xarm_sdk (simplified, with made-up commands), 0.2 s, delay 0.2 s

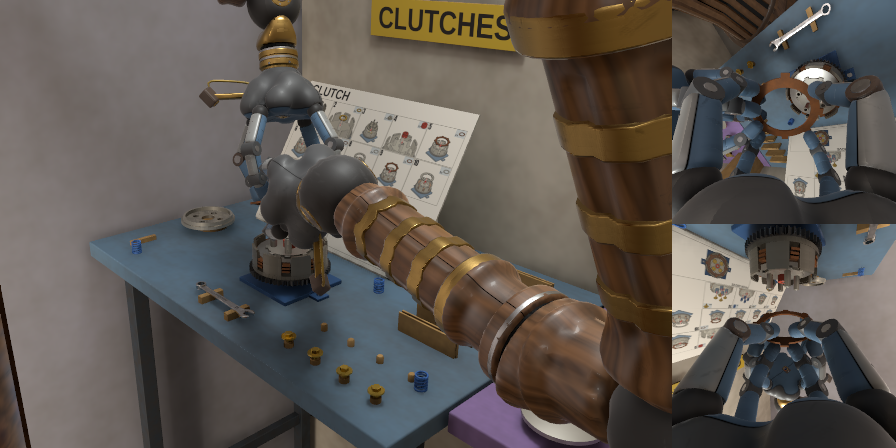R 599 160 993, 68 65 -33, -32 67 67, 23, tips 0 -22 179, 22 0 179, 0 21 178, -22 0 179. L 635 197 990, -27 -28 -92, -5 96 -28, 97, tips 0 58 178, 59 0 179, 0 -59 179, -61 0 179. Base. Camera -146 -354 1307, 80 48 -36, 52 -86 1
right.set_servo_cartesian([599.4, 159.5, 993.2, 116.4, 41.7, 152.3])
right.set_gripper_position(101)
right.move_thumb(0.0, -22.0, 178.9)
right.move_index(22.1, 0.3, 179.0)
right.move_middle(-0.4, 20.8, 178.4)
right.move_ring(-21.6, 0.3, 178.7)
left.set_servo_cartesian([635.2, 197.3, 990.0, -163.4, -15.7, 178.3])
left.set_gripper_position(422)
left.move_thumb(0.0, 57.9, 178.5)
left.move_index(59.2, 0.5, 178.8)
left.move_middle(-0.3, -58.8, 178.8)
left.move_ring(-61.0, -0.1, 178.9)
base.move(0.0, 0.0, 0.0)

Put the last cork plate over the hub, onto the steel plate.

right.set_servo_cartesian([597.4, 157.0, 994.4, 116.4, 41.7, 152.3])
right.set_gripper_position(104)
right.move_thumb(0.0, -21.9, 178.9)
right.move_index(22.3, 0.2, 179.4)
right.move_middle(-0.3, 20.8, 178.3)
right.move_ring(-21.1, 0.9, 178.5)
left.set_servo_cartesian([635.6, 197.1, 989.8, -163.4, -15.7, 178.3])
left.set_gripper_position(359)
left.move_thumb(0.0, 37.9, 172.5)
left.move_index(28.2, 0.5, 168.9)
left.move_middle(-0.3, -27.8, 168.8)
left.move_ring(-29.0, -0.1, 169.0)
